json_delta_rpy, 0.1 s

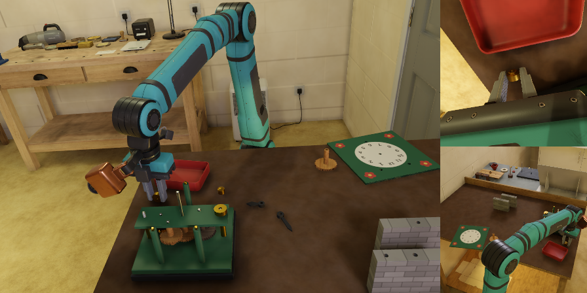R 703 -176 919, -4 -1 -100, 7 100 -2, 24. Base. Camera 1335 164 1453, -83 -21 -51, -19 98 -10

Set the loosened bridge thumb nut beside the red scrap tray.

{"arm": {"position": {"x": 0.2, "y": 0.0, "z": 13.9}, "rotation": {"roll": 1.1, "pitch": -2.8, "yaw": 1.5}, "grip": 0.00}}
